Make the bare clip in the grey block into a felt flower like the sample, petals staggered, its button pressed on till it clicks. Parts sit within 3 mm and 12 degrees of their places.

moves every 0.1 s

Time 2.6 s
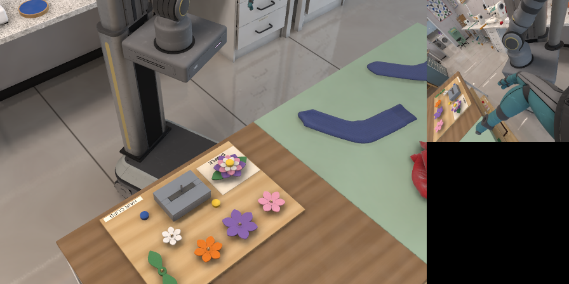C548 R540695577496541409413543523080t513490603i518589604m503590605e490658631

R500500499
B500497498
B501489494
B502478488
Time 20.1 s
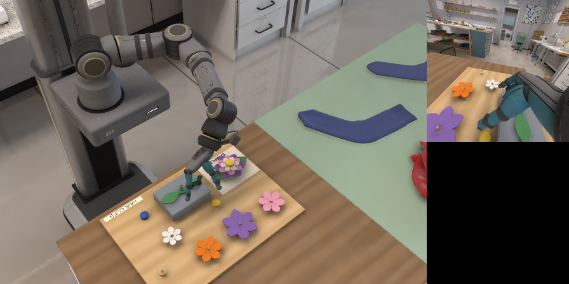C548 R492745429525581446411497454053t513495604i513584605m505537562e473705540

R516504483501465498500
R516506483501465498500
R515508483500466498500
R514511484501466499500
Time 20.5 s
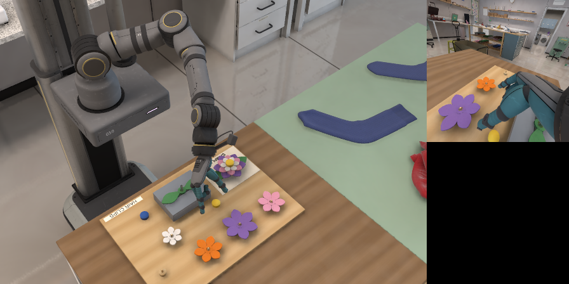C548 R498747424545581462436499423053t513495604i513584605m505537562e471690535

R514514485501467499500
R515514486500469499500e448429408
R518508486499473497500e445452412
R519502487498480496500
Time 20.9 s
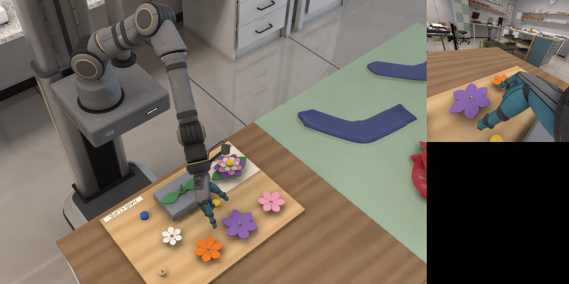C548 R503755420555582482467501406053t513495604i513584605m505537562e458668509

R516501490499488497500
R510502494
hold
hold
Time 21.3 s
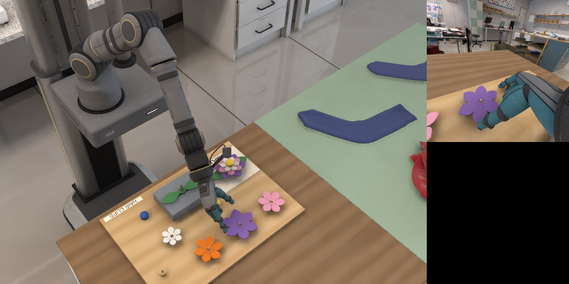C548 R507755417558580486477500403053t513495604i513584605m505537562e453667500

hold
hold
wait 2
R507503497
R514508495
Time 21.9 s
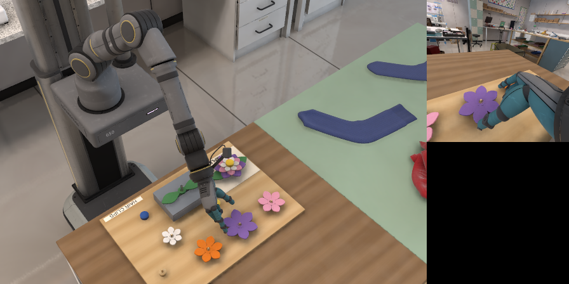C548 R507755417558580487477500403053t513495604i513584605m505537562e454667499

R520513494
R519515495499500499500
R514515496
R507512498
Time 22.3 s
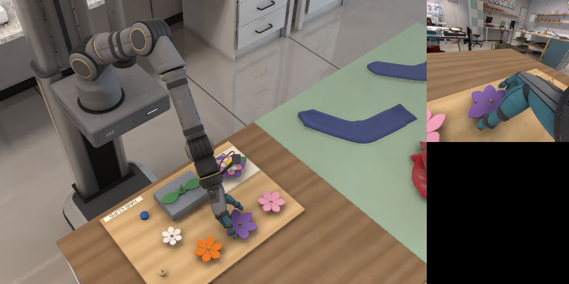C548 R513759416559580486477500403053t513495604i513584605m505537562e459674499

R502508499
hold
hold
hold
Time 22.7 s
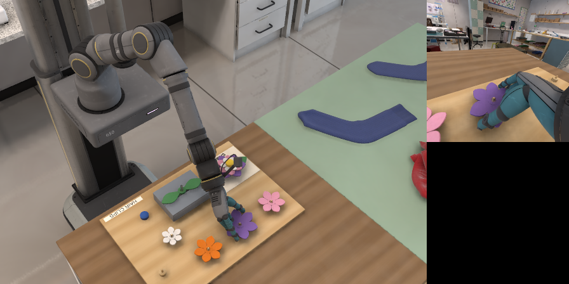C548 R515762415559580486477500403053t513495604i513584605m505537562e459675498

Rt500503500i500499500
Rt500505500i500497500
Ri500497500
Rt500504500i500496500
Rt500505500i500496500
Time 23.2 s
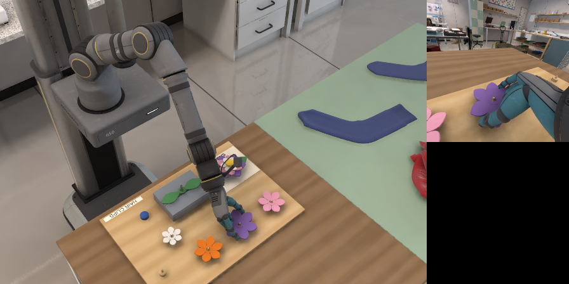C548 R515762415559580486477500403047t513499604i513581606m505537562e459675498

Rt500503500i500498500
R500498499t500505501i500496501m500500498
R500494499m500500497
R500487500t500507501i500494501
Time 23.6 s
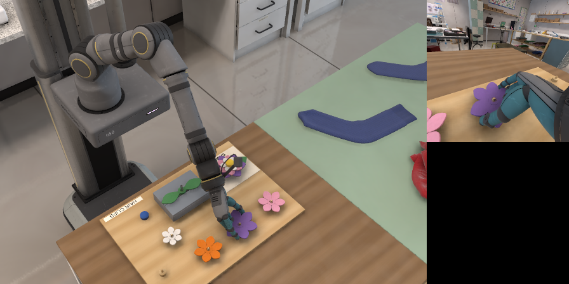C548 R515761415559580486477500403045t513500605i513579606m505537560e459675499

R499476500500501500500m500500497
R496467502501502501500
R484462510502509502500m500500497
R470461520502518503500
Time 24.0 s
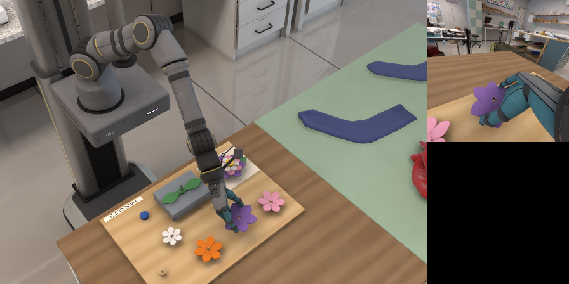C548 R514754415558580486476500403044t513501605i513579606m505537558e460672506

R457468530502526504500
R448476536502530504500
R443485539502532505500
R441491540502533505500
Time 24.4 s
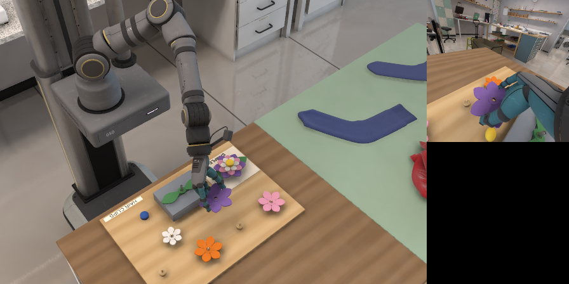C548 R497745427547584472446502416044t513501605i513579606m505537556e466678534

R445497537501530505500
R451502532501525504500
R462507523501516503500
R474509515
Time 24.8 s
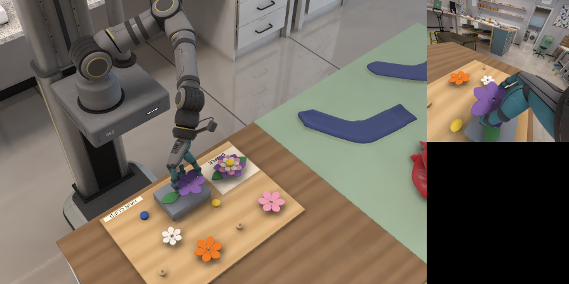C548 R480745438533586461424500435044t513501605i513579606m505537556e466688549

R485507507
hold
R497502500
hold
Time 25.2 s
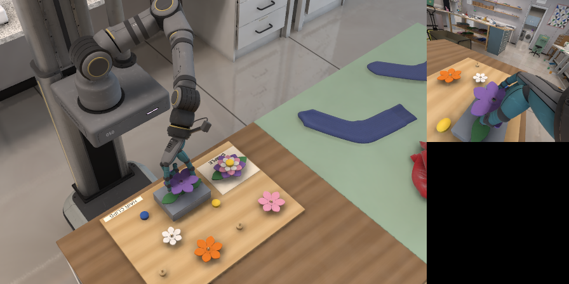C548 R476747440532586461422500437044t513501605i513579606m505537556e465689551

hold
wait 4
R500503498501501500500
R500506498503501500500
R500510498
